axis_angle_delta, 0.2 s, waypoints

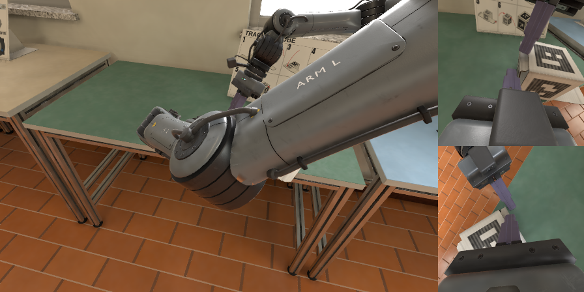R 506 60 133, 13 48 -87, 97 -26 0, 0. L 519 105 86, 13 -93 -34, -99 -14 1, 0. Base. Camera 92 550 535, 52 -55 -65, -70 -71 4

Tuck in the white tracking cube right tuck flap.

right position: -2.0 -0.6 0.0; rotation: -0.63 0.77 0.10 0.2; gripper: 0.0
left position: 0.0 0.1 0.1; rotation: -0.18 -0.98 -0.03 0.5
base: 0.0 0.0 0.0
